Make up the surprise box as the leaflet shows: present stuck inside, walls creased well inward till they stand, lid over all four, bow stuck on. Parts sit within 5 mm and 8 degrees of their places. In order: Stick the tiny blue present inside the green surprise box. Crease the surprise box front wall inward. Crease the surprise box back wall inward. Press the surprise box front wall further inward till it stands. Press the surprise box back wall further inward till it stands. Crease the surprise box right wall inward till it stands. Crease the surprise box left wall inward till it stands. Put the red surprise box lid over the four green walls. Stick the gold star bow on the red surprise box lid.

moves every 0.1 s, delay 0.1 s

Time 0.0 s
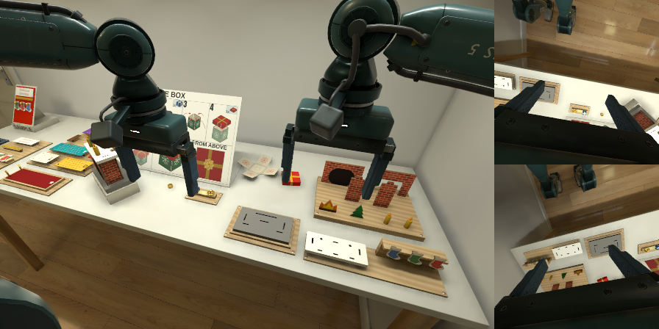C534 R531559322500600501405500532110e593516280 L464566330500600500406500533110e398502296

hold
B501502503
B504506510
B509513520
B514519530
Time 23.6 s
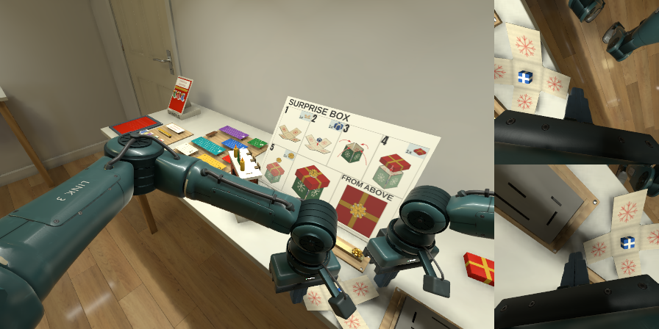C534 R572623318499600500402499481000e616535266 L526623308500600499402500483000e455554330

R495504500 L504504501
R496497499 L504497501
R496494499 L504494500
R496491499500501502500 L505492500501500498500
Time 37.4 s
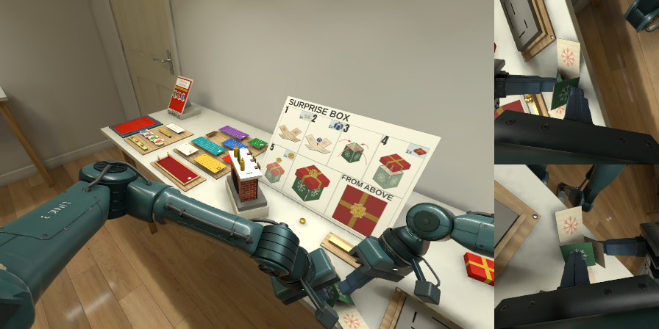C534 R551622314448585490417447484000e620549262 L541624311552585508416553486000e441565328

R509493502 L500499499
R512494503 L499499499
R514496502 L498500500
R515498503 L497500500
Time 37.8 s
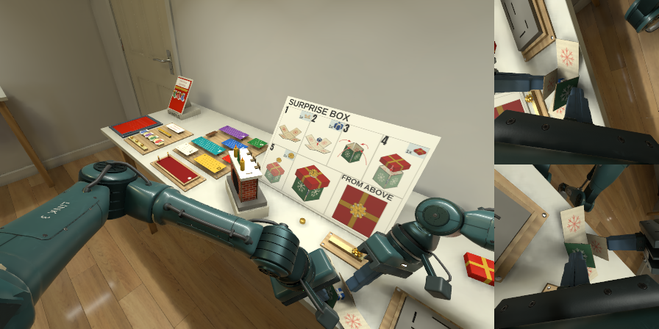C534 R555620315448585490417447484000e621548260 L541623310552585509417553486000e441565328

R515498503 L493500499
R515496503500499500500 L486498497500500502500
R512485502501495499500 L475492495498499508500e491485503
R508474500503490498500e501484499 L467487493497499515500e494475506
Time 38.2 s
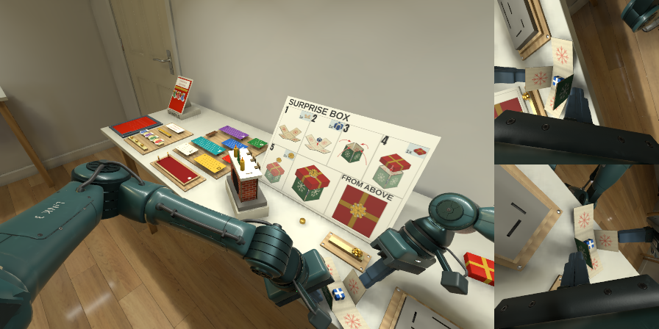C534 R561618316448585490417447483000e623548258 L536623309551586509415551485000e438565328

R506472499505486497500 L462486491497500518500e496475505
R505477499506483496500 L460488490496500519500e496477504
R504480500506482495500 L459489490496499519500e496479503
R503480500506482496528 L458489490496499520500
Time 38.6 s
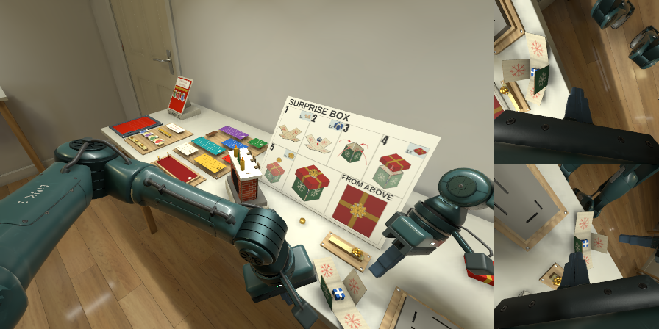C534 R564607316455588486420453462000e623542258 L520617306528596505406528483000e436555330

R503479500506482496500 L458489490496500520500
R503480500506482496500 L461489491496500519500
R502480501506482496500 L475493494498500512500
R500480501506482496500 L490497497499500505500
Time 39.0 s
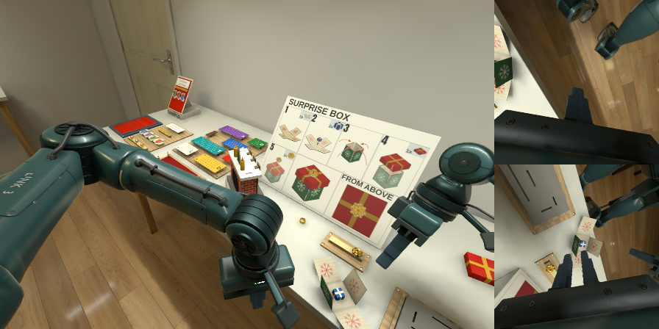C534 R565599316464592483431462439021e622537260 L504613302502600500402502482000e434548330

R496482502506482496500e492486509
R491486502506482495500
R487496500506482496500
R485505499506482496500
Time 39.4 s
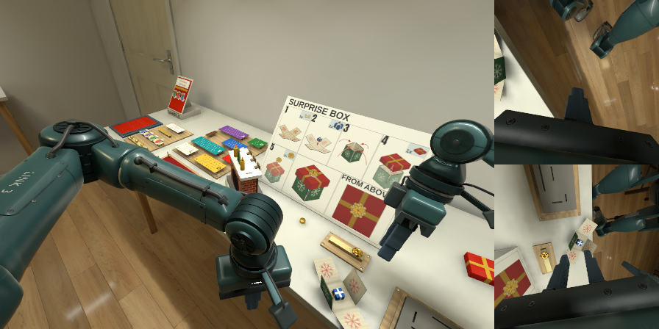C534 R563592316475595484448472419028e619532262 L503613302500600500402500482000e434548330

R486513498505482496500
R487515498506482496500
R488516498506483496500
R489517497506483496500
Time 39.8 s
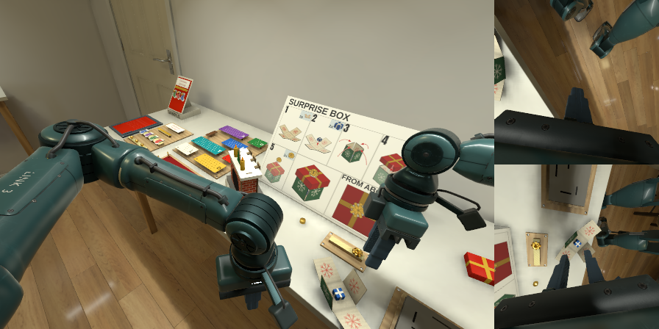C534 R557597315484598487469482406028e616532267 L503613302500600500402500482000e434548330

R489517497506482496500e493501508
R490517497506482496500e493501508
R490517497506482496500e494502507
R490518497506482496500e494505507
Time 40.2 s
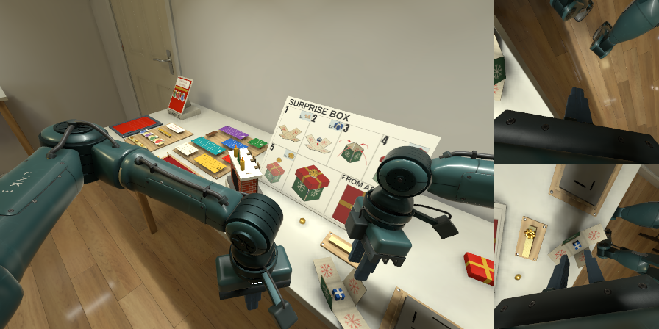C534 R553604314493599492494492401028e613534270 L503613302500600500402500482000e434548330

R491518498506482496500e492504508
R492517498506484496500
R494510499504490498500
hold
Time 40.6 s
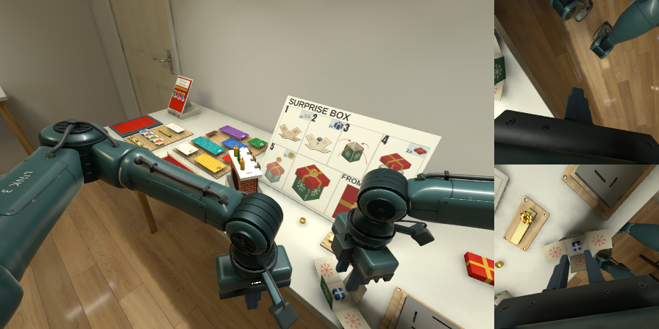C534 R549611313500600500518500402028e610535273 L503612302500600500402500482000e434548330

R500500500
R500500499500500500500
hold
R500502500
R501512500
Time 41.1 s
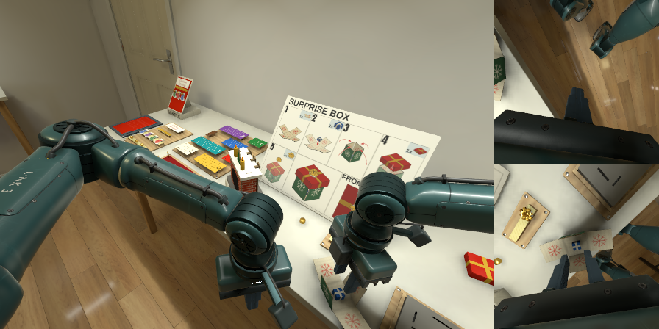C534 R548611313500600500519500402028e609535274 L503612302500600500402500482000e434548330

R501523500500500500496
R501526500
R501523500
R501518499500500500496
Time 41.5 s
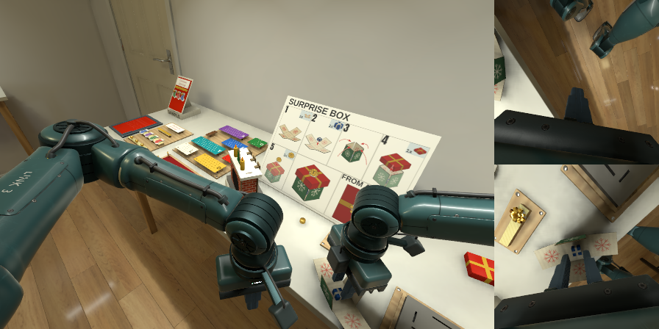C534 R549619313500600500519500402024e609540274 L503612302500600500402500482000e434548330

R500514500
R500508500
hold
hold
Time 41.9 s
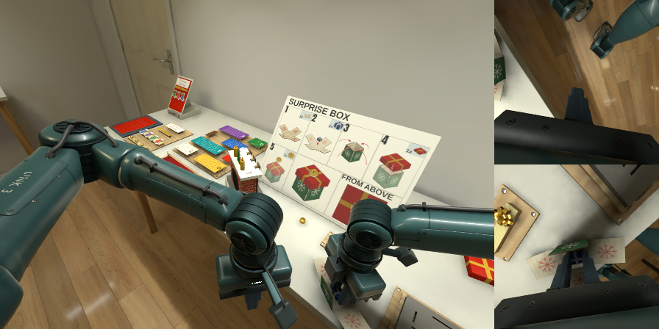C534 R549625313500600500519500402020e608543275 L503612302500600500402500482000e434548330

R500499500500500500496
hold
R500500500500500500496
hold
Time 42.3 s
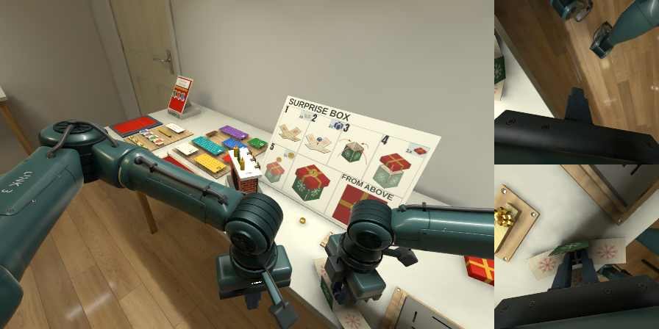C534 R549625313500600500519500402018e608543275 L503612302500600500402500482000e434548330

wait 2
R500499500500514500500
R500498500500528500500e499498501
R500498500500542500500
R500498500500550500500
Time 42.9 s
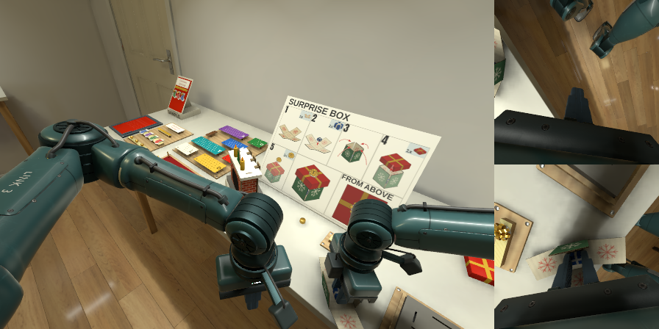C534 R549625313500600500493500400017e608543275 L503613302500600500402500482000e434548330

R500499500500555500500e500501500
R500500500499556500500
R500501500499557500500
R500502500500554499500
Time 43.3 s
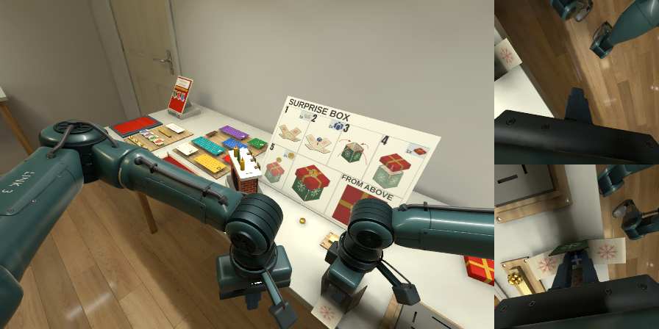C534 R549624313499600500424500435017e609544275 L503613302500600500402500482000e434548330

R500502500500541499500
R500501500500525500510e500500500
R500501500500512500500
hold
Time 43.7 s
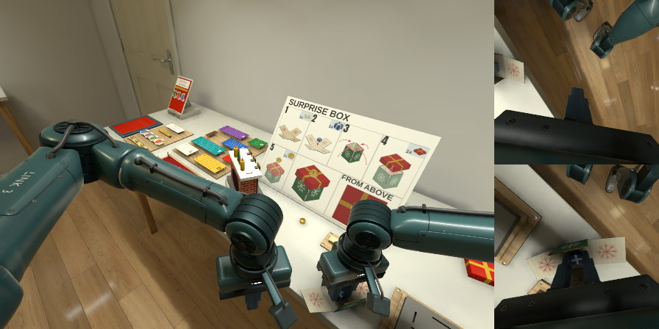C534 R549625313500600500402500481024e609546275 L503613302500600500402500482000e434548330

hold
R500498500
R500488500
R503478501500500500496 L503500501
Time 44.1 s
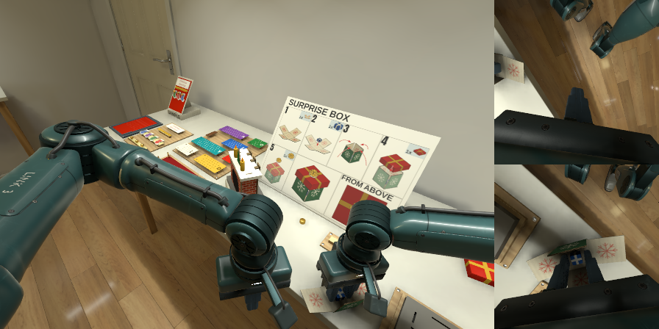C534 R549625313500600500402500482027e609546275 L503613302500600500402500482000e434548330

R515478503 L515501504
R528485505 L529501506
R537493507500500501496 L537502508
R539498508e517496481 L537504508
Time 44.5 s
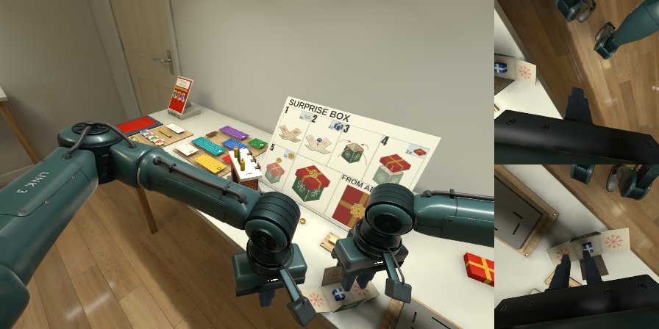C534 R557617315500600500402500482020e613542271 L511613304500600500402500482000e440549331

R539501507500499500496 L534509508
R537502507 L530513507
R524503504500500500496 L519510504
hold
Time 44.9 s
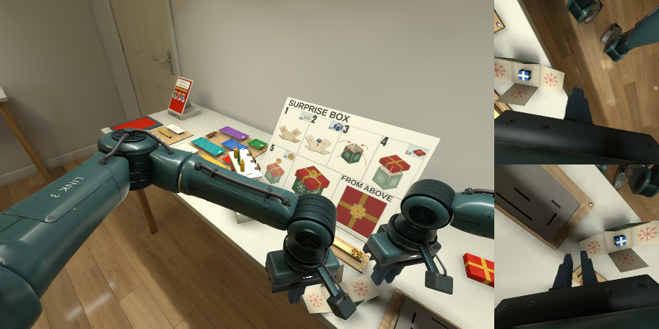C534 R572618318500600500402500481012e619541263 L525618307499600499402499481000e453552331

R500500500500500499497
hold
R500500500500500500497
hold
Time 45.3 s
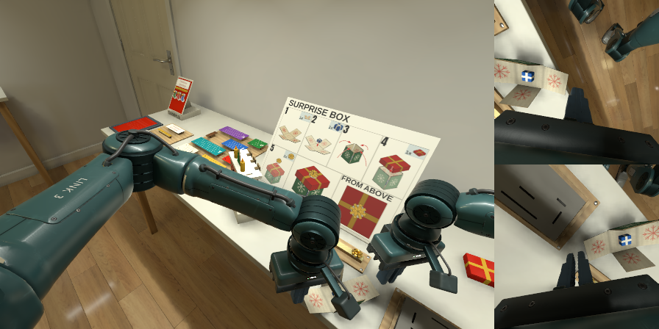C534 R573618318500600500402500481003e620542263 L525618307500600500402500482000e455552331

R500501500 L500501500
R498507501500499500500 L502508500500499500500
R497514503500498500500 L504515500
R497518502500497500500 L503519500500498500500
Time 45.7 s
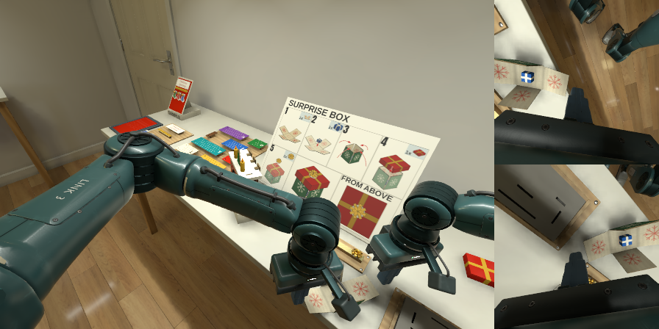C534 R573620318500600500402500480000e620542263 L526620307500600500402500481000e455553331

R498517501500497500500 L502518500e504507499
R497511500e497504504 L503512501
R495504499 L505504501
R495496500 L505497501
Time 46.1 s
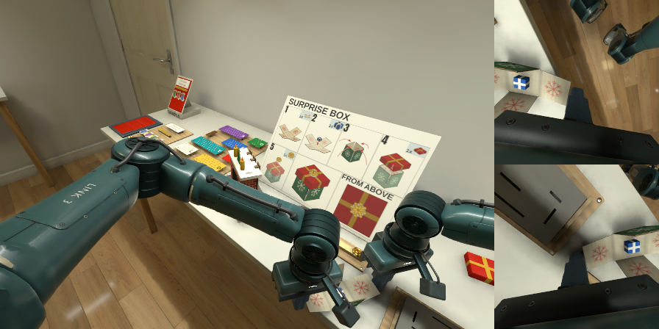C534 R571625318500600500403500477000e618544265 L527625307500600500402500479000e457555330

R496494499 L504493501
R496492499500500502500 L504491501501500498500
R494491499499500505500 L505491501502500495500
R492491498497500511500 L508492502502500489500
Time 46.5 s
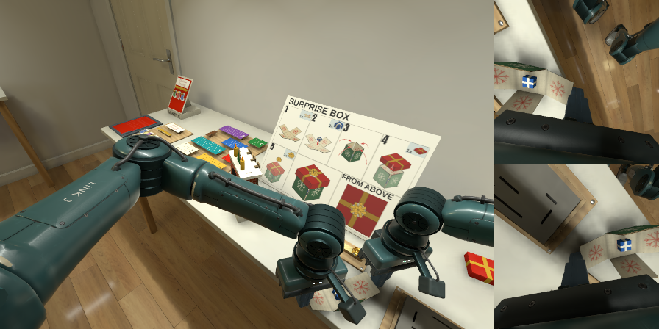C534 R569622318498600500403498477000e618543265 L529622307502600500402502479000e458554330

R490491498496500515500 L510492503503500485500
R488493497496500517500 L512492503504500483500
R486493497497500517500 L514493503504500483500
R486494497497500518500 L515495503504500483500
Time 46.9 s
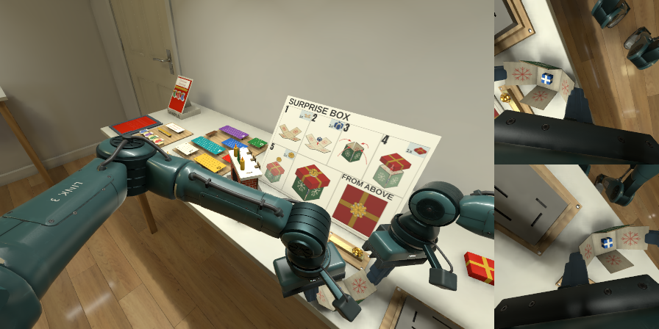C534 R565618317477597495405476478000e620545262 L533619308523597505405523480000e452554331

R485496497496500518500 L515496504504500483500e484509498
R486498497496500517500 L514498504504500482500e483510497
R487499497496500516500 L513500503503500483500
R492501498497500510500 L512503502502500490500
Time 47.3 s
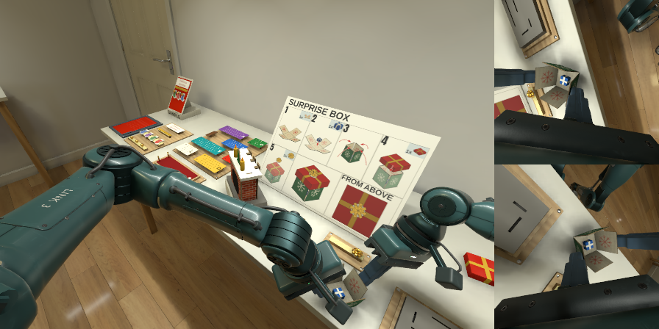C534 R559617316454588490414453480000e622551259 L539618310546588510414548482000e445559330

R496501499499500504500 L513503502
L512505503
L510506502
L507507502
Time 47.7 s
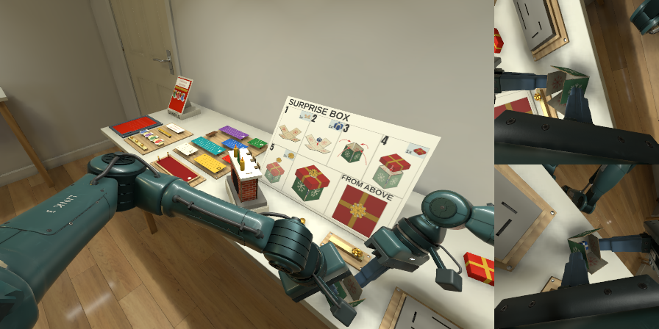C534 R557618315448585488418447481000e622553258 L544619311551585511417553482000e446562329

L506507501
L505506501
L503504501
hold
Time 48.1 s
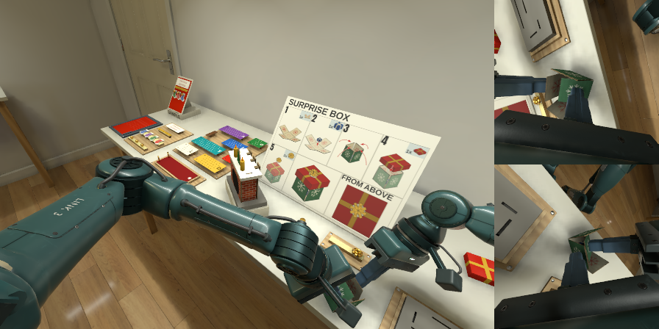C534 R557618315448585488418447481000e622553258 L547622311551585511417552482000e448564329

hold
hold
hold
hold
hold
hold
L500502500
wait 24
L499502500500500500500
hold
hold
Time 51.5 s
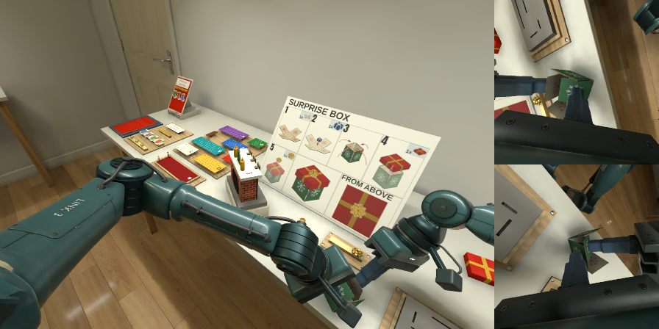C534 R557618315448585488418447481000e622553258 L547622311552585511417553482000e448564329

L500502500
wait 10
L499501500
R502502501 L498499499
R504503502 L495497499
R507503502 L492495498
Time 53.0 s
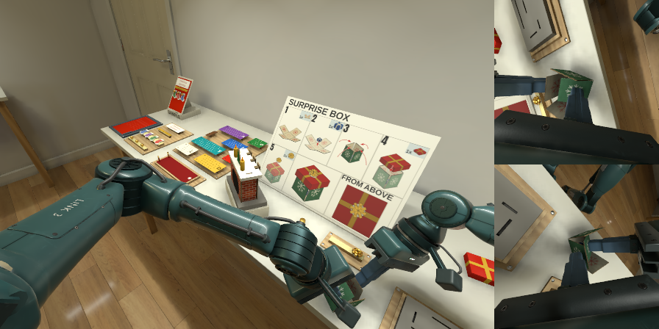C534 R558618315448585488418447481000e622553258 L547622311552585511417553482000e448564329

R509502502 L490494498
R510503502 L488495497e490494501
R509504502 L488498498
R507504502 L489504498
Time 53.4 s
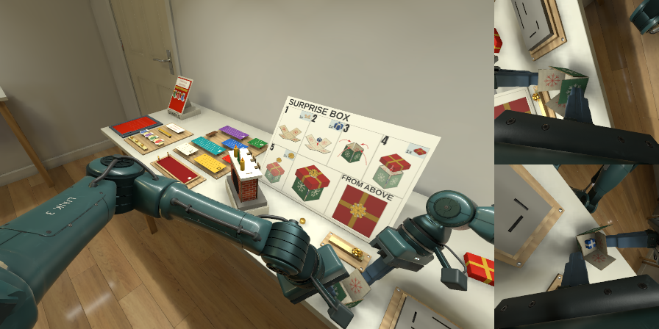C534 R561619316448585488418447481000e622554257 L543620310552585511417553482000e444563329

R506503502 L492509498
R502501500 L497511499
R498498499 L502510500
R494496499 L504506501
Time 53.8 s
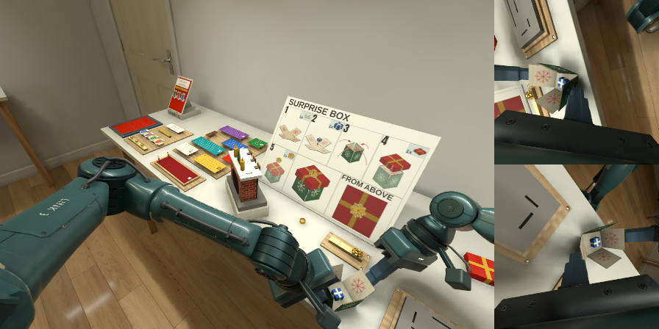C534 R563620317448585488418447481000e622555257 L539622309552585511417553482000e441564328

R490495498 L504502501
R487496497e499495503
R486498497
R486500497
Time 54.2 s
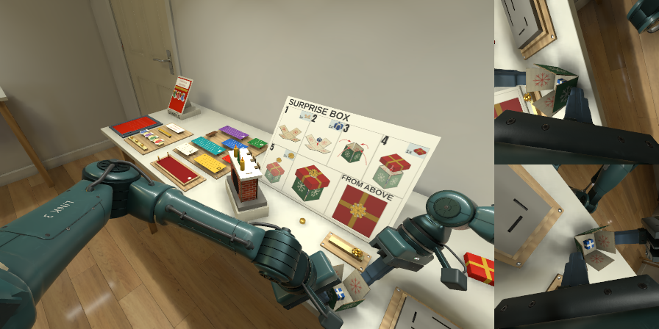C534 R560618316448585488418447481000e622554258 L541624310552585511417553482000e442565328

R487502497
R488505497
R489506497 L501500501
R492507498
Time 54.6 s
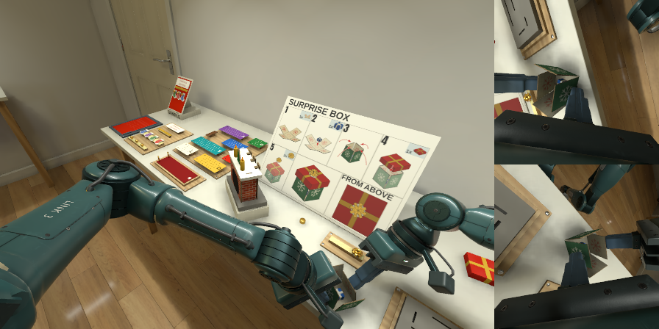C534 R554619315448585488418447481000e621554259 L541624310552585511417553482000e442565328

R494507499 L501500500
R496506499 L501500500
R497504499 L501500500
hold
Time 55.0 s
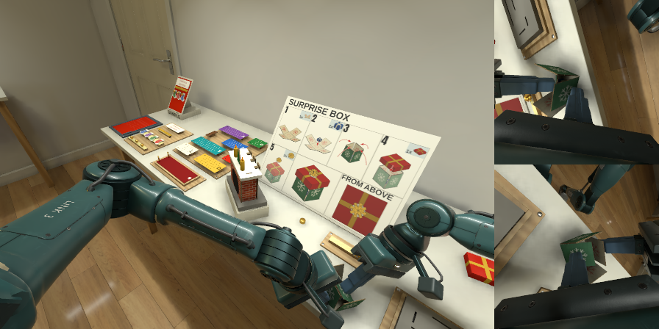C534 R552621314448585488418447481000e620555260 L541624310552585511417553482000e443565328

hold
hold
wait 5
R501500500
hold
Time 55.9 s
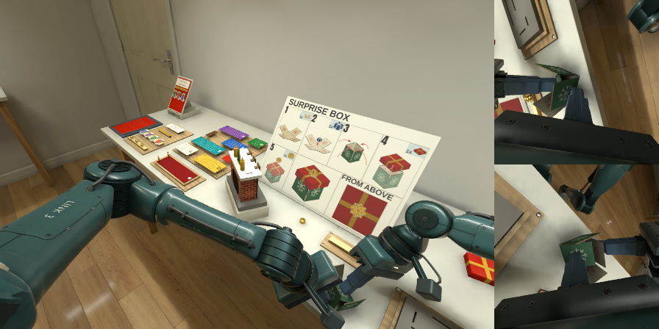C534 R551622314448585488418447481000e620555260 L541624310552585511417553482000e443565328

hold
hold
hold
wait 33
R503497500 L500499500
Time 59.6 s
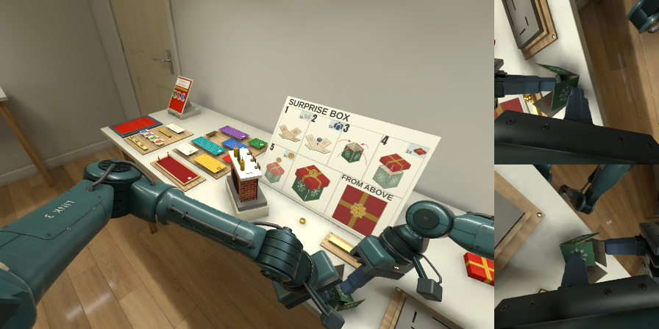C534 R551622314448585488418447481000e620555260 L541624310552585511417553482000e443565328

R506494500 L500498500500501500500
R509493501
R511494503 L499499499
R513496504
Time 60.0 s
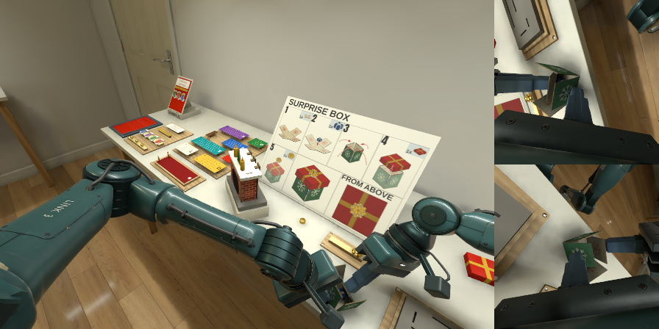C534 R554620314448585488418447481000e621555259 L541623310552585511417553483000e443564328

R514498503 L498500500
R516499503 L492500499
R516497503 L487499497501501500500
R516491505 L486497497505506500500
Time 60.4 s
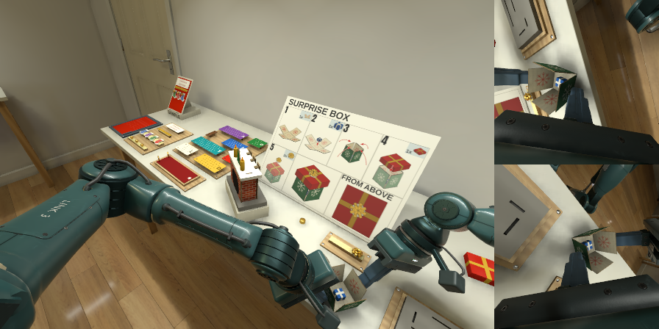C534 R560619316448585488418447481000e622554257 L539623309552585511417553483000e441564328

R518485506500501499500 L488496498510512500500e490488502
R526481506498506496500e505484495 L490495499512515500500e491487502
R536481505497511492500 L490495499513515500500e491490501
R543486506496513490500 L490495498513515500500
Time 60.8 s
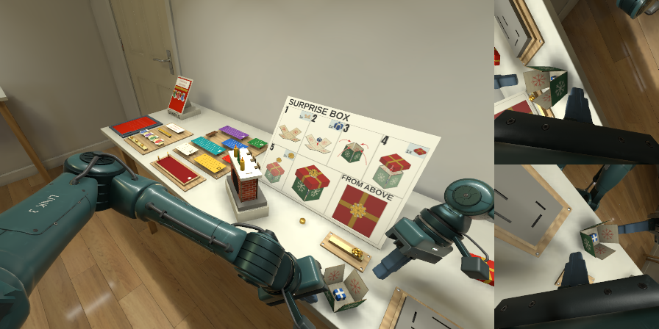C534 R568614318450586489416449484000e624551256 L534622309554583513416554501000e436561328

R546493506495513489540 L490495498513515500500
R549498506495513489540 L490494499513515500500
R549500506496513489540 L490494499512515501540
R549501506496513489540e501491499 L491492498512515501540
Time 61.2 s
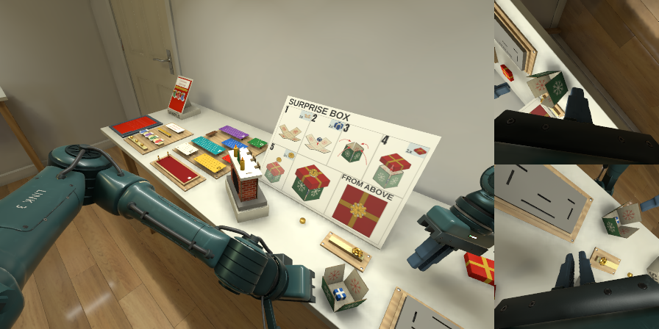C534 R589610320463592492407463506015e626546253 L530619308558580517420551533000e432558328

R549503506495513489540e498491502 L492492499513515500540
R548504506495513489540 L493491499513515500540
R548505505496513489537 L495490499513515500540
R548507505496513489500 L501490500513515500540e499484502
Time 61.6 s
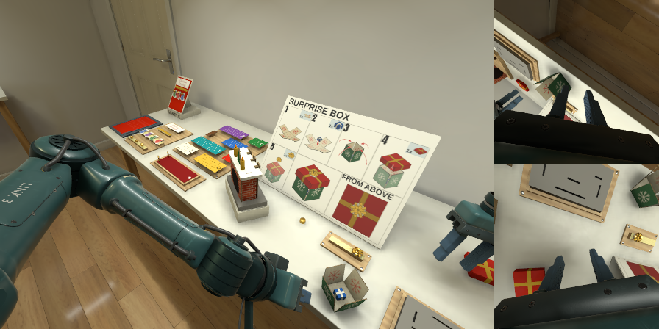C534 R610611323476597492406479526051e626543253 L527615307562576519430542558033e428553328

R547508505496513489500 L506491501512515500540
R544510505496512490500 L510494502512515500540
R539512504497511491500 L512498502513515500535
R531515503498508493500 L513500502513515500500
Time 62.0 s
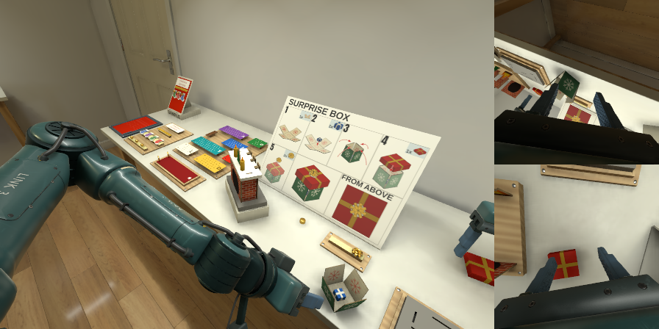C534 R629614325488599489410494544074e623544258 L529612308566573518446530578069e429548329

R523516503499505496500 L513500503513515500500
R512512502499502498500 L512501503513515500500
R504505501 L512501502513515500500
L512502502513515500500e512491503
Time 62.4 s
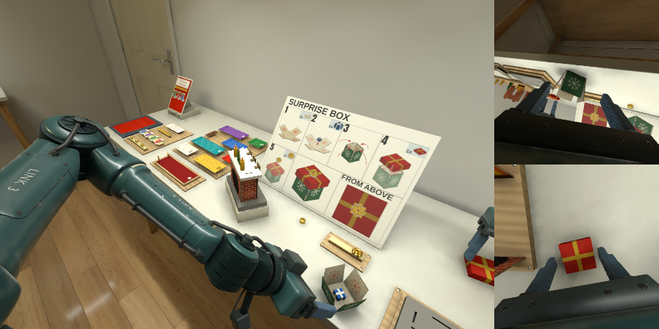C534 R637620326493599488413500550074e620548262 L534613309570569517465513593090e433546330

L511502501511514500500
L507502501507508500500
L503500501503503500500
R500499500 L500500500
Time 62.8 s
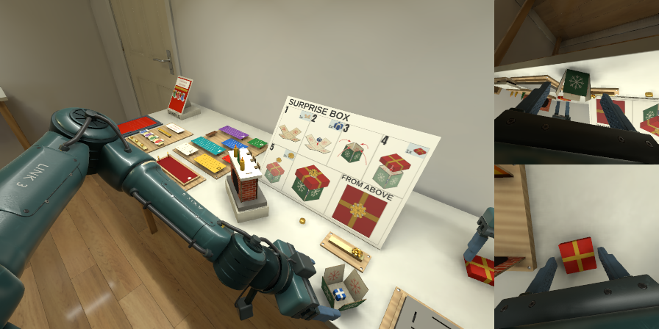C534 R637620326493599488413500550074e620548262 L538614309573567515480500598090e438543331

hold
hold
hold
R500502502
R501505504500500500496
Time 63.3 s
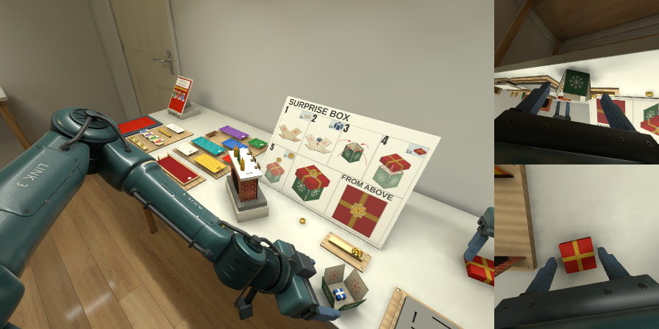C534 R637620326493599488413500550074e620548262 L538613309573567515480500598090e438543331

R500509504
R500512502
R500512500500500500496
R500511500
